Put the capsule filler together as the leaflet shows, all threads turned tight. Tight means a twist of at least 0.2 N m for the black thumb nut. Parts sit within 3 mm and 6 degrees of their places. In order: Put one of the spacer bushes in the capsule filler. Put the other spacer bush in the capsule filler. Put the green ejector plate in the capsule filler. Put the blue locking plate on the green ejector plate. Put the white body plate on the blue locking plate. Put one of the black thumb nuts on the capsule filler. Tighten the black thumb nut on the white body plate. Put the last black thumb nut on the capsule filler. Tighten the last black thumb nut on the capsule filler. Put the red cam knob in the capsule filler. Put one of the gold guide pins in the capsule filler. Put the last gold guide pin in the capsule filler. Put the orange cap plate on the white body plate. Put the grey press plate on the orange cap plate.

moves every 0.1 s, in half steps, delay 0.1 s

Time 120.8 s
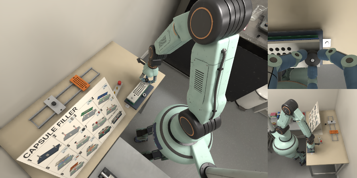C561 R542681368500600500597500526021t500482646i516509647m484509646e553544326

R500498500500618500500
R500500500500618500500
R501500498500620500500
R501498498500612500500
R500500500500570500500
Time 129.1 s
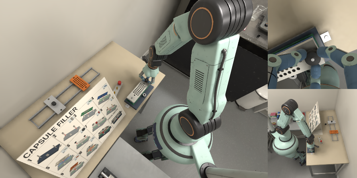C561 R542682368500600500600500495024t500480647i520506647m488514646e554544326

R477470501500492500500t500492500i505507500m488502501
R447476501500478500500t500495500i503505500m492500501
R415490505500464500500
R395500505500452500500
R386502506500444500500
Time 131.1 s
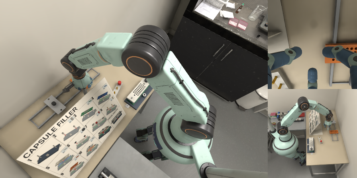C561 R449677340501600500457500590041t500471646i525514646m475515647e513564311

R433504412500444500500
R442522423500454500500
R455546440499466502500
R471558462499480502500
R487554483
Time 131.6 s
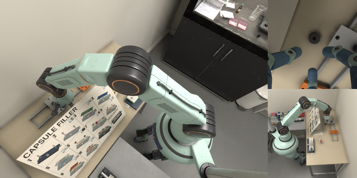C561 R433683318501600500420500561041t500471646i525514646m475515647e503573301

R498536496
hold
hold
hold
R504510501500498500500
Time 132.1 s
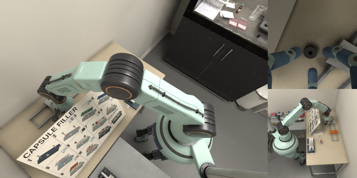C561 R431690316500600500419500558041t500471646i525514646m475515647e500577301

R508522499
R506528499
R501526498
R498514499
R500504500
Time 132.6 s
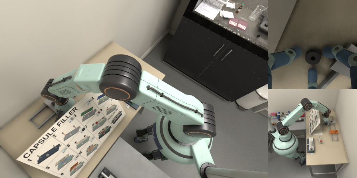C561 R433695316500600500418500558041t500471646i525514646m475515647e499580301

hold
hold
Rt500504500i496498500m504497500
hold
Rt500504500i496498500m504497500
Rt500504500i496498500m504498500
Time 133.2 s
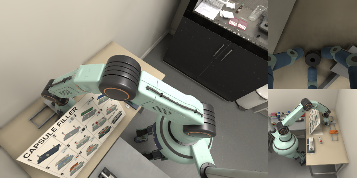C561 R433696316500600500418500558034t500475646i522512646m478512647e499580301

Rt500504500i496498500m504498500
Rt500504500i496498500m504498500
Rt500504500i496498500m504497500
Rt500504500i496498500m504497500
Rt500501500i499500500m501499500
Rt500503498i495497497m505497497
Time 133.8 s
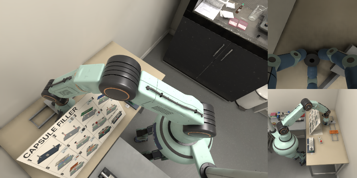C561 R433696316500600500418500558023t500480647i517510647m483510647e499580301

Rt500506497i491495495m509495495
Rt500508496i489493494m512494494
Ri490494495
R500496500m510494495
R500488503
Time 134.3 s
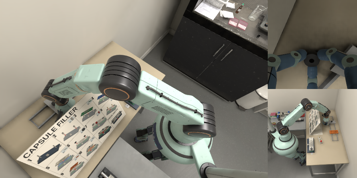C561 R433696316500600500418500558021t500481646i516509646m485509646e499580301

R505474511500494500500
R513460527500488500500
R527456554500476500500
R541460577500464500500
R547464591500456500500
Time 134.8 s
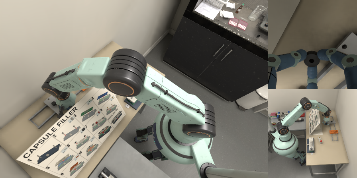C561 R436688322500600500413500549021t500481646i516509646m484509646e503574304

R548466594500452500500
R548468594500450500500
R548470594501446498500
R552470592501444498500
R558470587501444498500
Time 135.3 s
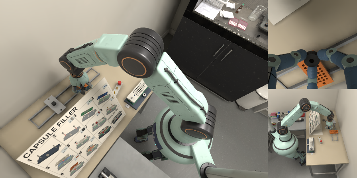C561 R449679347499600500400499506021t500481646i516509646m484509646e512567315

R568470580501442498500
R579472565500442500500
R594478541500442500500
R603484515501442498500
R604490487501442498500
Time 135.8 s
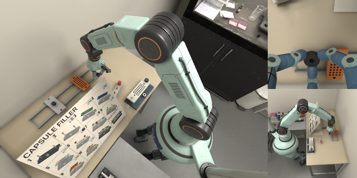C561 R469672366499600499411499454021t500481646i516509646m484509646e524559322

R600498462501444498500
R593504444501446498500
R588506433501446498500
R586508429500450500500
R584508430498454499500
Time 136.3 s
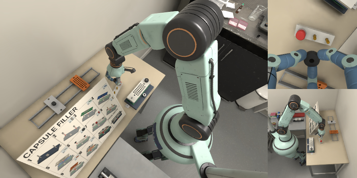C561 R495672356500600500447500415021t500481646i516509646m484509646e538546314

R582508431500460497500
R578512433500468497500
R563516447498482499500
R544516463
R522510484
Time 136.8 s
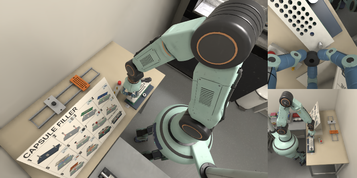C561 R517675338500600500477500403021t500481646i516509646m484509646e548539305

R506504495
hold
hold
hold
R497504500
R497508500502500501500
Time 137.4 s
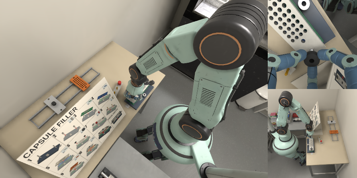C561 R519676335500600499477499403021t500481646i516509646m484509646e549539304

R497508500
R500508500
R500508500i490496496m510493495
R500508500
R500508500
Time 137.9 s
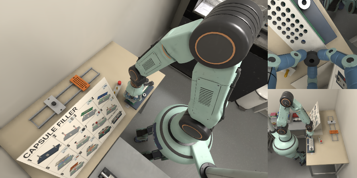C561 R519678336499600500477500403021t500481646i516509646m484509646e547540305

R500508500
R500510500
R500508500
R500504500
hold
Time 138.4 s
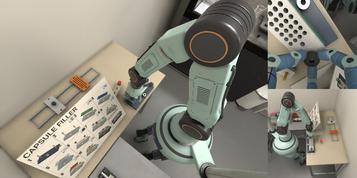C561 R519681336500600500476500403021t500481646i516509646m484509646e545541307

hold
R499502502500512500500i491494495
R499502502498532499500
R499500502498566499500
R499502502500596500500
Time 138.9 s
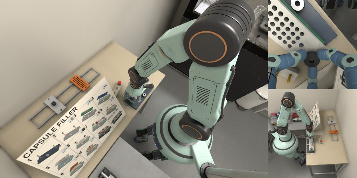C561 R519681336500600499460499408021t500481646i516509646m485509646e545541307

R500502500500610500500
R500500500500610500500
R500500500500610500500
R500502500500612500500
R500502500500614500500
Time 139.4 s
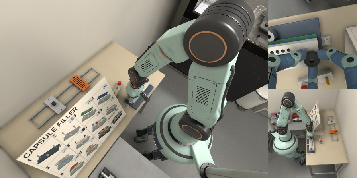C561 R519681336500600500401500486021t500481646i516508646m485509646e545541307

R500500500498612499500i489496495
R500500500498612499500
R500502500500612500500
R501502498500614500500
R501500498500612500500
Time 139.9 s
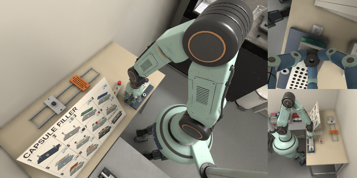C561 R519681336500600500439500579021t500481646i516509646m485509646e545541307

R501500498500612500500
R501502498500612500500
R501502498500612500500
R500500497500612500500
R498500499500612500500
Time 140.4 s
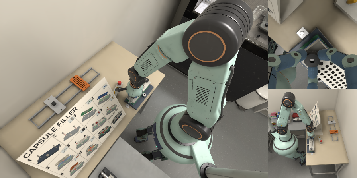C561 R519681336500600500538500592021t500481646i516509646m485509646e545541307

R498502499500612500500m509491494
R498500499500612500500
R498500499502612501500
R498502499502612501500
R498500499500612500500
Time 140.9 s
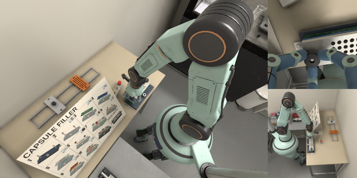C561 R519681336500600500599500513021t500481645i516510646m484509646e545541307

R498500499500614500500
R498500499500606500500
R498500499500566500500
hold
R497500500500504500500
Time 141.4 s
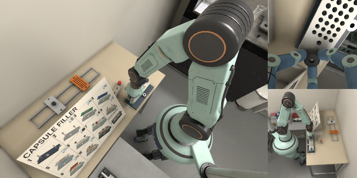C561 R519681336500600500577500436021t500481646i516509646m485509646e545541307

hold
hold
R497498500500494500500t500505498i492496497m507494496
R497498500500490500500t500502499i497499499m502498499
R497498500500488500500t500499500i501500500m499501500
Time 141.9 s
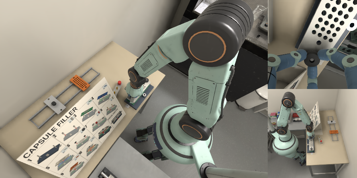C561 R519681336501600500578499437021t500481646i516509646m484509646e545541307

R497498500500482500500t500497500i502501500m498501500
R498498499502446501500t500498500
R500500500500408500500
R500500500500392500500t500501500
R499500502499390502500t500501500m499501500
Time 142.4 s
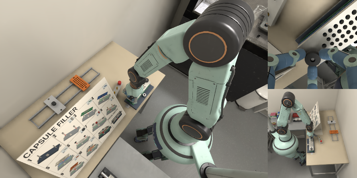C561 R519681336501600500598499483026t500478646i518511646m482510646e545541307

R500500500500390500500m499501500
R500500500500388500500
R500500500500388500500t500499500i501500500m499501500
R500500500500390500500t500498500
R500500500500390500500i501501500
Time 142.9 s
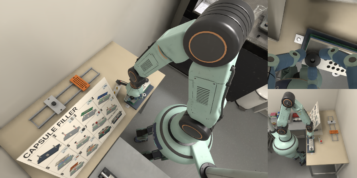C561 R519681336500600500565500576027t500479646i519511646m481511646e545541307

R500500500500390500500m499500500
R500500500500390500500t500499500
R500500500500390500500t500499501
R500500500500390500500
R500500500500388500500
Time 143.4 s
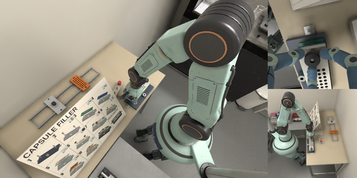C561 R519681336500600500467500594030t500476646i520512646m480511646e545541307

R500500500500390500500
R500500500500388500500
R500500500500390500500
R500500500501390498500
R500500500501390498500
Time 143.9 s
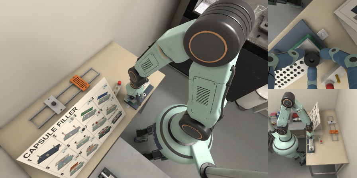C561 R519681336500600500402500520030t500476647i520512646m480511646e545541307

R500500500500390500500
R500500500500390500500
R500500500500388500500
R500500500500388500500
R500500500500390500500
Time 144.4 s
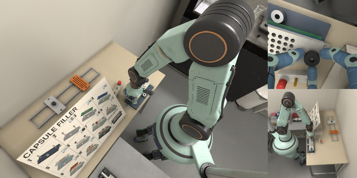C561 R519681336500600500433500425030t500476647i520512646m480511646e545541307

R500500500500390500500
R500500500500390500500
R500500500500388500500
R500500500500396500500
R500500500500434500500
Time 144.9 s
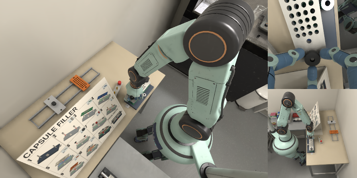C561 R519681336500600499530499405030t500476647i520512646m480511646e545541307

hold
hold
hold
R500500500502504501500t500505500i496498500m504498500
R500500500502508501500
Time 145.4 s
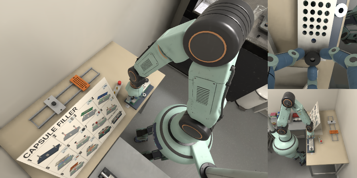C561 R519681336500600499547499412030t500476647i520512646m480511646e545541307

R500500500500510500500t500505500i496497500
R500500500500518500500t500501500i499499500m504498500
R500500500500554500500i501500500
R500500500500590500500t500504499i496498499m502498499
R500500500500606500500t500508497i491496496m505496497
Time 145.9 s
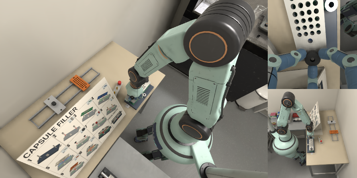C561 R519681336500600500518500402024t500480647i518510647m484510647e545541307

R500500500500610500500t500511496i487494494m509494495
R500500500498612499500t500510495i488494494m509494495
R501500498498610499500
R501500498500610500500
R501500498500610500500
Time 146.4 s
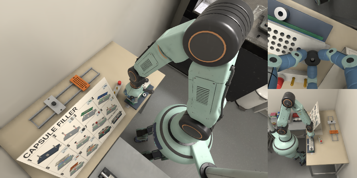C561 R519681336500600500425500434021t500481647i516510646m484508646e545541307

R501500498500610500500
R498500499500610500500
R498500499500612500500
R498500499500610500500
R498500499500610500500i490493495m510496495
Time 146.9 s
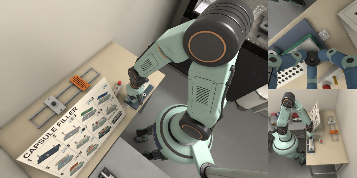C561 R519681336500600500405500532021t500481646i516510646m484508646e545541307

R498500499500610500500
R498500499500612500500
R498500499500612500500
R498498499502610501500
R498498499502612501500
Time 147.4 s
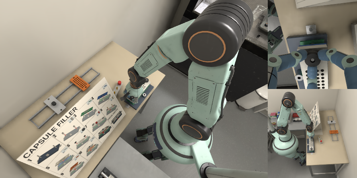C561 R519681336501600500479500598021t500482646i516510646m484509646e545541307

R497500500500610500500
R499500502499610502500
R499500502500612500500
R499500502500610500500
R497500500500610500500
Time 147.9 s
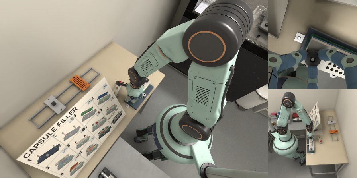C561 R519681336501600499573500568021t500482646i516510646m484509646e545541307

R500498500502612501500
R500500500500612500500
R500500500500610500500
R499498502500610500500
R500500500500602500500
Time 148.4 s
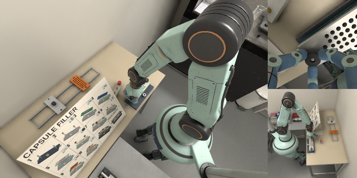C561 R519681336500600500592500461021t500482646i516510646m485509646e545541307

R500500500500564500500
R500498500500522500500
hold
hold
R500500500500496500500t500504499i495496498m505497498
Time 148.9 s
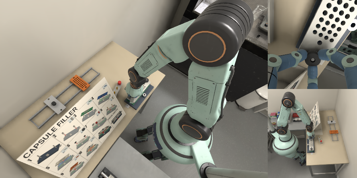C561 R519681336500600500577500437021t500482646i516510646m485509646e545541307

R500500500500492500500t500501500i499500500m501500500
R500498500500490500500t500498500i502501500m498501500
R500500500500482500500t500497500i503502500m497502500
R500500500500444500500t500497499
R500500500500404500500
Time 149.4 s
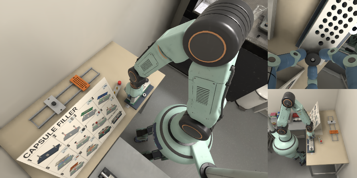C561 R519681336500600500586500448026t500479647i519511647m482510646e545541307

R500500500500386500500t500499500
R500500500500382500500m499500500
R500500500500380500500i501500500
R500500500500380500500t500499500
R500500500500382500500m499501500
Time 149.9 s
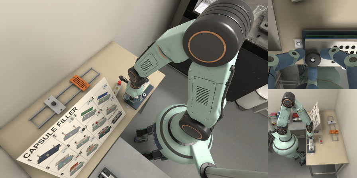C561 R519681336500600500586500551029t500477646i520512647m481511646e545541307

R500500500500382500500
R500500500500382500500
R500500500500382500500
R500500500500382500500
R500500500500382500500
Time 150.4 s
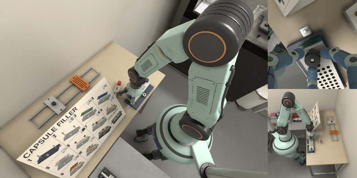C561 R519681336500600500493500600031t500476646i520512647m480512646e545541307

R500500500500380500500
R500500500500380500500
R500500500500380500500
R500500500500382500500
R500500500500382500500
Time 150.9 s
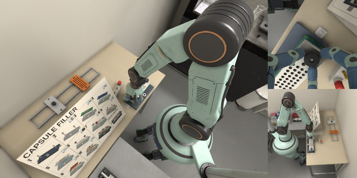C561 R519681336500600500407500537031t500476646i520512647m480512646e545541307

R500500500500382500500
R500500500501382498500
R500500500501380498500
R500500500500382500500
R500500500500382500500
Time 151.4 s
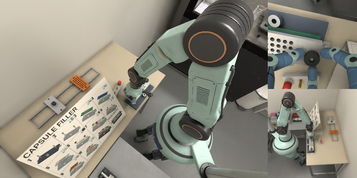C561 R519681336500600500426500433031t500476646i520512647m480512646e545541307

R500500500500380500500
R500500500500380500500
R500500500500382500500
R500500500500388500500
R500500500500430500500
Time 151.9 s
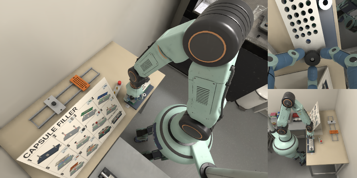C561 R519681336500600500526500404031t500476646i520512647m480512646e545541307

R500500500500474500500
hold
hold
R500500500500506500500t500505500i495497499m503498500
R500500500500510500500
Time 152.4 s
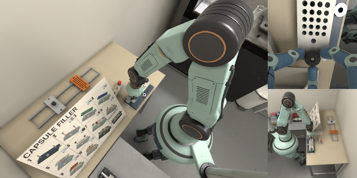C561 R519681336500600500546500411031t500476646i520512647m480512646e545541307

R500500500500510500500i495497500m503498500
R500500500500518500500t500505500i501500500m504498500
R500500500500556500500t500499500i501500500m503498500
R500502500500596500500t500501500i498499499m500499500
R502502501500614500500t500504498i493496498m503497498
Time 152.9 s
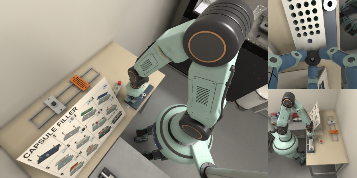C561 R519681336500600500514500401024t500480647i519510647m484510647e545541307

R502500501500618500500t500509496i489494495m507495496
R501500498500618500500t500510496i488493495m510494495
R500500497500618500500
R500500500500620500500
R500500500500620500500
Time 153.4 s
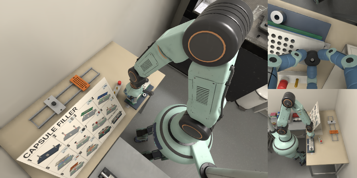C561 R519681336500600500418500443021t500481647i516509647m484508646e545541307

R498498499500618500500
R498500499500620500500
R498500499500620500500
R498498499499620502500
R498500499499618502500
